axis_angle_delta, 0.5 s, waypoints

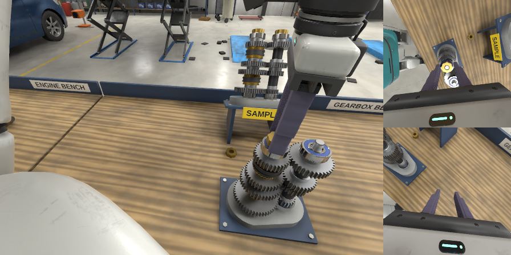R 593 -173 145, 19 41 -89, 91 -41 0, 46. L 409 91 239, 0 0 -100, 94 33 0, 43. Base. Head 40 40. Camera 135 55 457, 58 49 -64, 65 -76 0

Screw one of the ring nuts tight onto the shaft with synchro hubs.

right position: 0.0 0.0 0.0
left position: 0.0 0.0 0.0; rotation: -0.11 -0.09 -0.99 2.5; gripper: 0.1
base: 0.0 0.0 0.0
